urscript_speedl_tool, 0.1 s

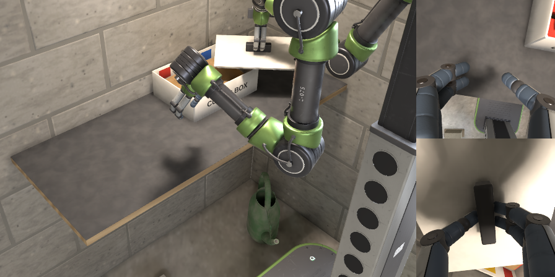R 193 860 1604, 0 100 -5, -5 -5 -100, 15, tips 0 -16 144, 12 17 146, -12 17 146. L -52 852 1200, -28 93 25, 68 0 73, 46, tips 0 32 145, 12 -31 147, -12 -31 147. Base. Camera 1025, 1 63 78, 100 -1 0

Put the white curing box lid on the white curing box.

speedl(in_tool([-0.118, 0.049, 0.010, 0.02, 0.11, -0.72]), a=5) # right
rq_move(253) # right
set_thumb([0.000, 0.000, 0.000]) # right
set_index([0.000, 0.000, 0.000]) # right
set_middle([0.000, 0.000, 0.000]) # right
speedl(in_tool([0.000, 0.000, 0.000, 0.00, 0.00, 0.00]), a=5) # left
rq_move(162) # left
set_thumb([0.000, 0.000, 0.000]) # left
set_index([0.000, 0.000, 0.000]) # left
set_middle([0.000, 0.000, 0.000]) # left
set_base([0.000, 0.000, 0.00])
